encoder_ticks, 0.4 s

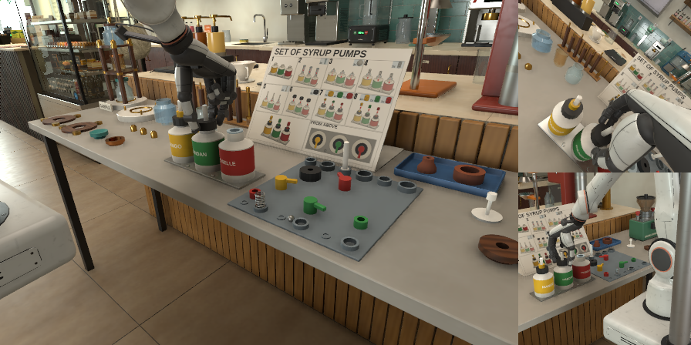R joints 5 3 129 22 14 -36, 578 0 123, 0 -1 -100, 100 8 0, 53, tips 22 29 177, 34 104 178, 9 104 178, -14 57 94, -30 56 85. Torso joints 478. Base. Camera 19 -576 338, 73 55 -41, 59 -81 -4
2099,2086,3519,2299,2207,1638,53,22,29,177,34,104,178,9,104,178,-14,57,94,-30,56,85,478,0,0,2048

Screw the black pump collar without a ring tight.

2131,2098,3505,2504,2272,1305,53,21,30,177,34,104,178,9,104,178,-14,57,94,-30,56,84,478,0,0,2048
